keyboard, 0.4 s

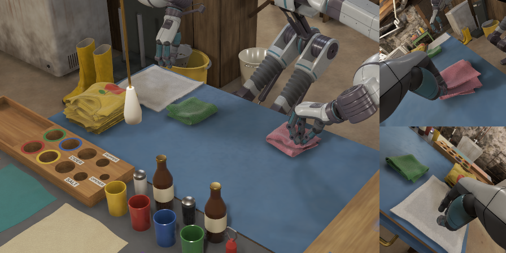R -101 924 1854, 0 100 -1, -52 -1 -85, 10, tips 21 43 153, 29 74 154, 6 73 154. L 317 945 1360, -16 98 15, 74 22 -64, 0, tips 20 -50 154, 26 -62 154, 4 -63 155. Base. Camera 1805, -2 55 84, 100 3 0

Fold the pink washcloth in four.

L> a11 r1 s4 e5
